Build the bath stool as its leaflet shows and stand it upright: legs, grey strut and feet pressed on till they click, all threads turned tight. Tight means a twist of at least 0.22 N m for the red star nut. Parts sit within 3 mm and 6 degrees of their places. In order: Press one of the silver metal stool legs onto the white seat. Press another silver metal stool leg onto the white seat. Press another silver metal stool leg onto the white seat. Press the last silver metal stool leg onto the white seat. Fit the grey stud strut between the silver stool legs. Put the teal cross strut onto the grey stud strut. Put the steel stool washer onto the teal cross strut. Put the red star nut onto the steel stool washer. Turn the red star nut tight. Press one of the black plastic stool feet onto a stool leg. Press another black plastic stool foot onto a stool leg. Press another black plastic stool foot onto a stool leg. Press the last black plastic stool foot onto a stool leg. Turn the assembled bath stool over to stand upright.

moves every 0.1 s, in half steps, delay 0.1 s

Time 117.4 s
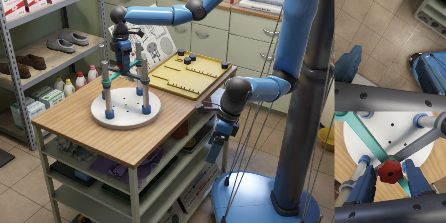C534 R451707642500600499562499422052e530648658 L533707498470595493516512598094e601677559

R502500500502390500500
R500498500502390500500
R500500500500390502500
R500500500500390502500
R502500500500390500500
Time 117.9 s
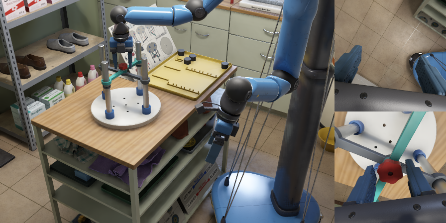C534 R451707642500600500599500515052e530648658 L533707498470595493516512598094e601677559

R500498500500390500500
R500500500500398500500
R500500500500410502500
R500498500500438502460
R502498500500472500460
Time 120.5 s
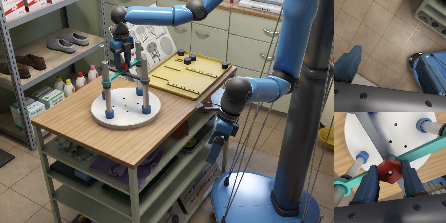C534 R451707642500600500583500556040e530648657 L533707498470595493516512598094e601677559

R500502502500614498500
R500504502498614498500
R500504500498614498500
R502504500498614498500
R502504500498614498500
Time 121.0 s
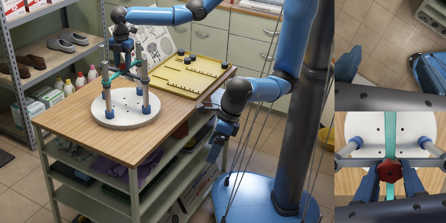C534 R451707642500600500588500453040e530648657 L534707498470595493516512598094e601677559

R502504500498614498500
R502504500498614498500
R502504500498614498500
R502506500498614498500
R502506500498614500500
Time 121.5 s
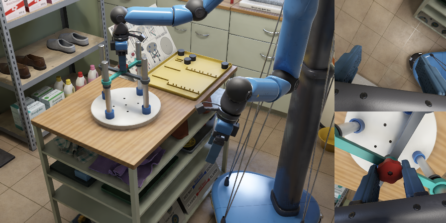C534 R451707642500600501499501400040e530648657 L533707498470595493516512598094e601677559

R502506500498614500500
R502506500496614500500
R502506500498614500500
R502506500498614500500
R502506500498614500500
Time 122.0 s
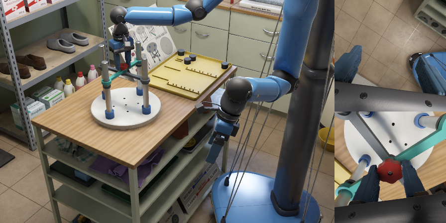C534 R451707642500600501411501455040e529647657 L533707498470595493516512598094e601677559

R500506498498614500500
R500508498498612500500
R500508500498600502500
R500508500498582500500
R500508500500550500500
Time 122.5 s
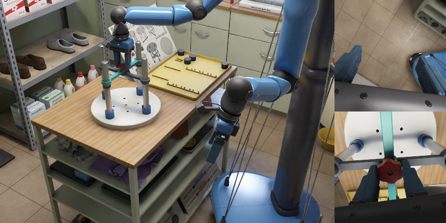C534 R451707642500600500414500550040e529647657 L534707498470595493516512598094e601677559

hold
hold
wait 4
R498500500500500500500
hold
hold
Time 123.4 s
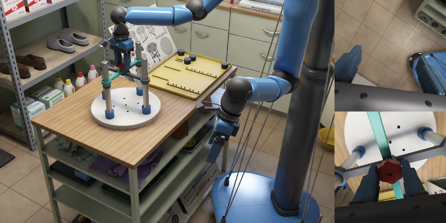C534 R451707642500600500421500561040e530648657 L534707498470595493516512598094e601677559

hold
R500500500
hold
hold
hold
R500500500500500500512
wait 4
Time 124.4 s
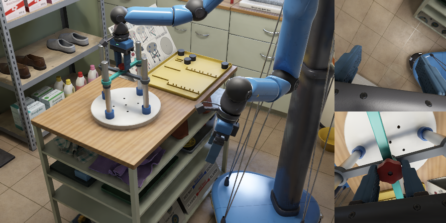C534 R451707642500600500421500561042e530648657 L533707498470595493516512598094e601677559

hold
R500492500500502500500
R502470500500504500500
R504446500
R516434502500502502500
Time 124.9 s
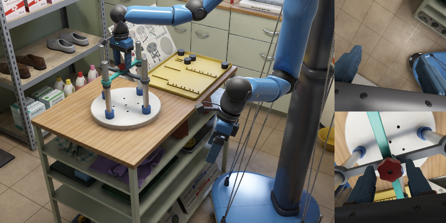C534 R451705642500600500422500562052e530648657 L533707498470595493516512598094e601677559

R532438506501502504500
R555466513503504506500
R578498522505504507500
R596528536505502507500
R605544549507498509500
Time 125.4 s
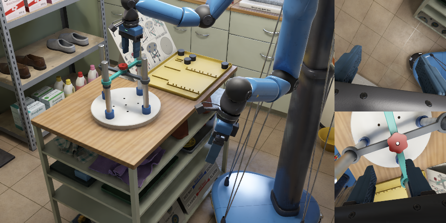C534 R463693645495600502424495565052e541658659 L533707498470595493516512598094e601677559

R607550562507492507500
R604548571506486503500
R601546581506478499500
R598542585504472497500
R596538584503466494500
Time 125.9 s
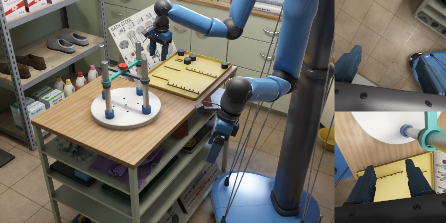C534 R491705662489599506418487556052e572674668 L533707498470595493516512598094e601677559

R596536584501460492500
R599534583499458490500
R599532583495458489500
R599532583493462491500
R599532583491466491500
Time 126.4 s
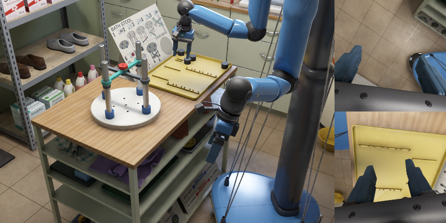C534 R518715685494600501403494522052e597677670 L533707498470595493516512598094e601677559

R598532585491472493500
R596532586489476495500
R594532588489480495500
R591530592491484495500
R589530594490486497500
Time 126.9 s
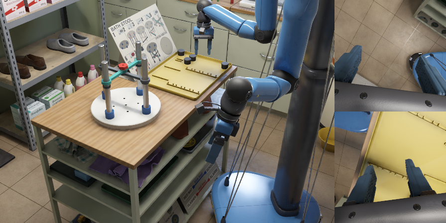C534 R545723708500599489400500497052e604676663 L533707498470595493516512598094e601677559

R587530595488488497500
R587530597488490497500
R583532595490492497500
R572536583492496497500
R556540567494496499500
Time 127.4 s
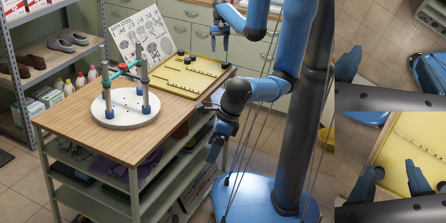C534 R568732734503597478401500486052e595677672 L533707498470595493516512598094e601677559

R537548543
R521548523498500498500
R509530509
hold
hold
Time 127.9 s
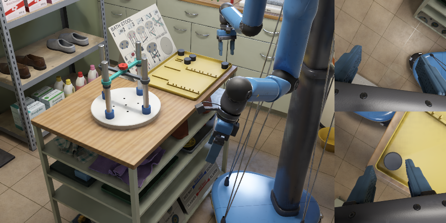C534 R578743744504596474401499484052e593676682 L533707498470595493516512598094e601677559

R500502500
R498514498
R497526496502498500500
R497534494
R497536494
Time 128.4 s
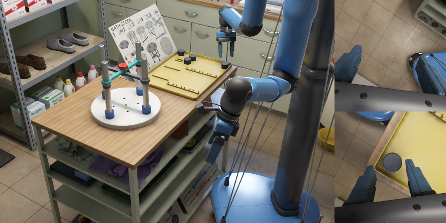C534 R577746744504597475401500484052e593676682 L533707498470595493516512598094e601677559

R497534496
R499530496
R500522496
R502514498500500500460
R500506500500500500460
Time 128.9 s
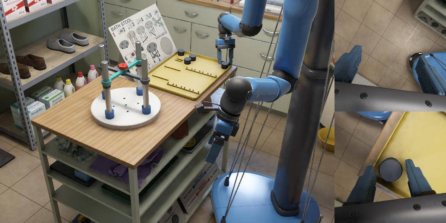C534 R577755742504597475401500484052e592676682 L533707498470595493516512598094e601677559

R500502498500500500460
R500500500500500500460
R500500500500500500490
R500500500500500498490
R498496498500500498490
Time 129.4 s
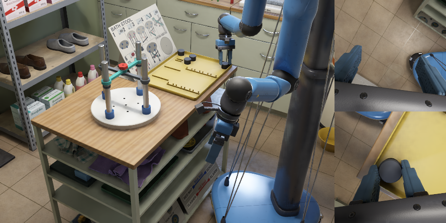C534 R577756742504597475401500484039e592676682 L533707498470595493516512598094e601677559

R489472493502504500500
R474448483502508500500
R452434468504514499500
R429430455506520497500
R410432447506524497500
